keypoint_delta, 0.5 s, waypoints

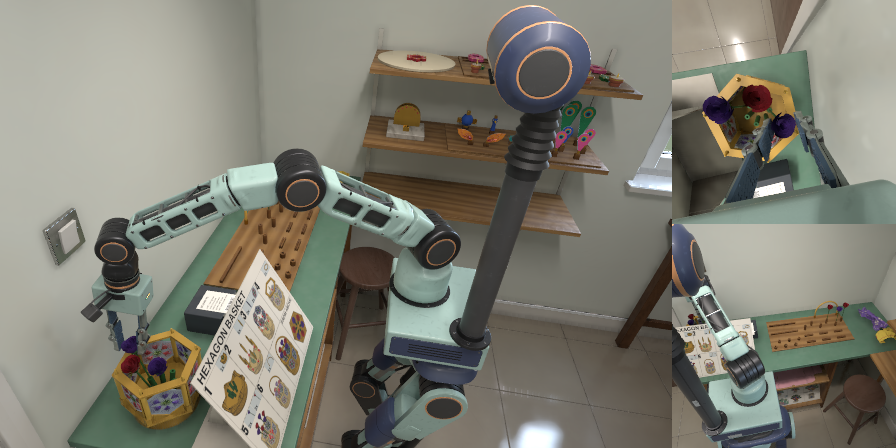R -410 773 653, -12 99 1, -99 -12 7, 38. Base. Camera 970, 3 55 83, 100 -6 0

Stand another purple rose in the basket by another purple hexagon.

R500501500521502499480497502 B500500500
